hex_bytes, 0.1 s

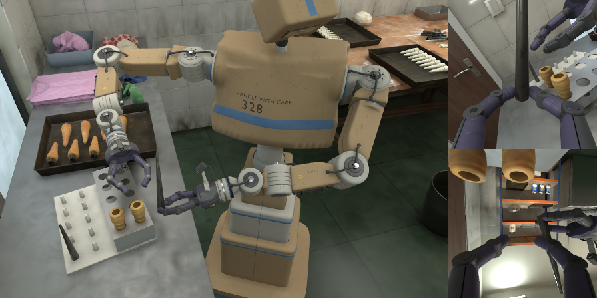R -235 643 633, 44 24 -86, 89 -4 45, 35, tips 0 -26 146, 0 25 147. L -155 673 585, -96 19 -20, -11 41 91, 15, tips 0 16 146, 0 -16 146. Base. Camera 863, 0 63 77, 100 0 0

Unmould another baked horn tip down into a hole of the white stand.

7948218157BE8537EEC5680081D7F38007CC7F17D37FB7F581E7EA72EFFC800800800800800800800800800
